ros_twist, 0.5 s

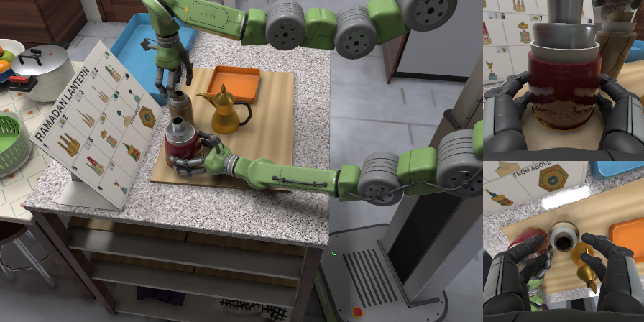R 682 -355 181, 0 0 -100, -55 -84 0, 57, tips 18 -37 147, 18 36 146, -18 37 147, -18 -36 146. L 681 -221 53, 75 -65 -14, -65 -76 0, 100, tips 19 58 148, 18 -58 147, -18 -59 147, -18 59 147. Base. Camera 652 572 879, -11 -65 -75, -98 19 -2

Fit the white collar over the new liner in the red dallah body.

right_twist: {linear: {x: 0.001, y: 0.000, z: -0.064}, angular: {x: 0.00, y: 0.00, z: 0.00}}
right_gripper: {position: 0.057}
right_thumb: {thumb_x: 0.000, thumb_y: 0.000, thumb_z: 0.000}
right_index: {index_x: 0.000, index_y: 0.000, index_z: 0.000}
right_middle: {middle_x: 0.000, middle_y: 0.000, middle_z: 0.000}
right_ring: {ring_x: 0.000, ring_y: 0.000, ring_z: 0.000}
left_twist: {linear: {x: 0.000, y: 0.000, z: 0.000}, angular: {x: 0.00, y: 0.00, z: 0.00}}
left_gripper: {position: 0.085}
left_thumb: {thumb_x: 0.000, thumb_y: 0.000, thumb_z: 0.000}
left_index: {index_x: 0.000, index_y: 0.000, index_z: 0.000}
left_middle: {middle_x: 0.000, middle_y: 0.000, middle_z: 0.000}
left_ring: {ring_x: 0.000, ring_y: 0.000, ring_z: 0.000}
cmd_vel: {linear: {x: 0.000, y: 0.000}, angular: {z: 0.000}}
